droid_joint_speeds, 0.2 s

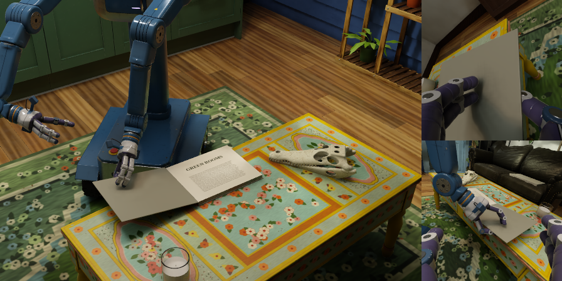R joints 84 11 45 73 -84 -68, 621 -112 216, 2 96 -28, 96 5 26, 126, tips 0 -75 146, 12 74 147, -12 74 147. L joints 80 -15 67 14 46 31, 672 83 59, 84 -7 -54, -48 -57 -67, 36, tips 0 27 146, 12 -26 147, -12 -26 147. Torso joints 534. Camera 1998 587 1181, -82 -12 -56, -15 99 1

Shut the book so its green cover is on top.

[0.00, 0.00, 0.00, 0.00, 0.00, 0.00, 0.00, 0.000, 0.000, 0.000, 0.000, 0.000, 0.000, 0.000, 0.000, 0.000, 0.44, -0.18, 0.66, 0.48, 0.24, 0.35, 0.71, 0.000, 0.003, -0.005, 0.000, 0.000, 0.000, 0.000, 0.000, 0.000, 0.000]
